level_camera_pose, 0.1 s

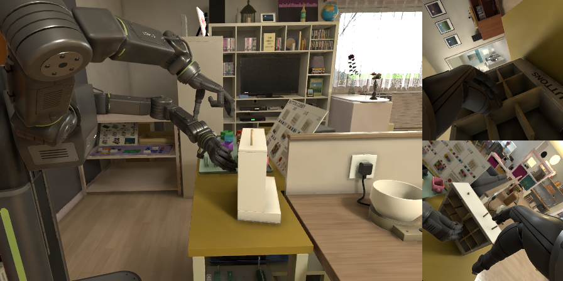R 3 117 672, 9 100 0, 98 -8 20, 81, tips 13 -11 103, 20 89 104, 5 90 105, -8 34 56, -18 32 50. L 70 295 737, 87 42 -26, 27 5 96, 11, tips 13 -27 104, 20 -51 105, 5 -51 106, -8 -34 55, -18 -33 50. Base. Camera 1200, -1 27 96, 100 2 0
R501529418509600500598492520081t500500500i500500500m500500500r500500500l500500500 L517574434587542474527505596011t500500500i500500500m500500500r500500500l500500500 B500500500

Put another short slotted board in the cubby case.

L519574434587542474527505596012t499500500l499500499
